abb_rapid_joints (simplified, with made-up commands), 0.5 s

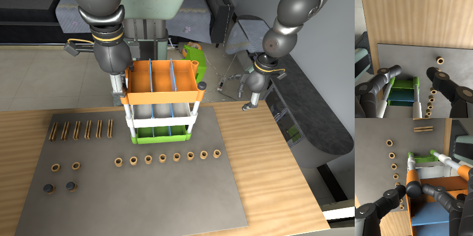R joints 126 21 -112 118 -66 29 6, 424 -64 1097, -5 1 -100, -100 0 5, 23, tips 0 -21 145, 23 86 142, 0 20 146, -23 77 145. L joints 123 66 -131 128 -74 4 -32, 401 337 987, 0 0 -100, 100 -1 0, 38, tips 0 29 145, 23 -103 129, 0 -27 147, -23 -102 129. Torso joints 783. Base. Camera 778 10 1458, -55 14 -82, 12 99 9
T_ROB_R: MoveAbsJ [126.3,21.5,-112.1,118.2,-66.3,28.7,5.8], v10, fine, tool0;
T_ROB_R: g_MoveTo 23.1;
T_ROB_R: Set_thumb [0.0,-21.0,144.6];
T_ROB_R: Set_index [23.0,86.1,141.8];
T_ROB_R: Set_middle [0.0,19.8,146.1];
T_ROB_R: Set_ring [-23.0,77.2,145.4];
T_ROB_L: MoveAbsJ [123.5,65.9,-130.6,128.2,-74.5,4.3,-32.5], v10, fine, tool0;
T_ROB_L: g_MoveTo 38.3;
T_ROB_L: Set_thumb [0.0,29.1,145.1];
T_ROB_L: Set_index [23.0,-103.1,128.6];
T_ROB_L: Set_middle [0.0,-26.9,147.0];
T_ROB_L: Set_ring [-23.0,-102.3,129.1];
Set_torso [782.9];
Set_base [0.0,0.0,0.0];

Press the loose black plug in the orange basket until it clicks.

T_ROB_R: MoveAbsJ [129.6,22.3,-110.3,120.3,-66.8,32.0,7.7], v60, fine, tool0;
T_ROB_R: g_MoveTo 41.3;
T_ROB_R: Set_thumb [0.0,-30.5,144.6];
T_ROB_R: Set_index [23.0,100.0,131.7];
T_ROB_R: Set_middle [0.0,29.0,146.1];
T_ROB_R: Set_ring [-23.0,97.9,132.9];
T_ROB_L: MoveAbsJ [123.6,65.9,-130.6,128.3,-74.6,4.3,-32.4], v10, fine, tool0;
T_ROB_L: g_MoveTo 38.0;
T_ROB_L: Set_thumb [0.0,29.0,145.2];
T_ROB_L: Set_index [23.0,-102.4,129.0];
T_ROB_L: Set_middle [0.0,-27.0,147.0];
T_ROB_L: Set_ring [-23.0,-102.1,129.4];
